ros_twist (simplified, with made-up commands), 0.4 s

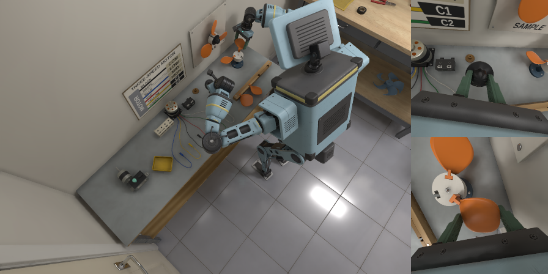R 638 -68 102, 2 23 -97, 100 3 2, 76. L 466 323 183, 65 -5 -76, -7 -100 0, 32. Base. Camera -203 843 1406, 32 -22 -92, -62 -78 -3

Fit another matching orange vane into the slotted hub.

right_twist: {linear: {x: 0.001, y: 0.001, z: -0.011}, angular: {x: 0.00, y: 0.00, z: 0.00}}
right_gripper: {position: 0.071}
left_twist: {linear: {x: 0.000, y: 0.000, z: 0.000}, angular: {x: 0.00, y: 0.00, z: 0.00}}
left_gripper: {position: 0.000}
cmd_vel: {linear: {x: 0.000, y: 0.000}, angular: {z: 0.000}}
